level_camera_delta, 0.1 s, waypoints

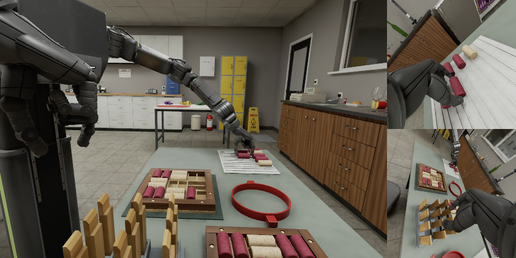R -139 59 203, 0 100 0, 64 0 77, 15, tips 12 20 104, 13 60 105, 5 36 62, -9 34 55, -18 32 50. L 219 270 797, 0 100 -1, -100 0 3, 33, tips 12 -8 105, 13 -71 106, 5 -37 63, -9 -33 56, -18 -32 50. Base. Camera 301, 0 21 98, 100 -2 0

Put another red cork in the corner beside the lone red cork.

R500500500500499499499t500501500i500499500m500500500r500500500l501500499 L500502500500500499495t500496500i500503500m500500499r500500500l500500500 B500500500
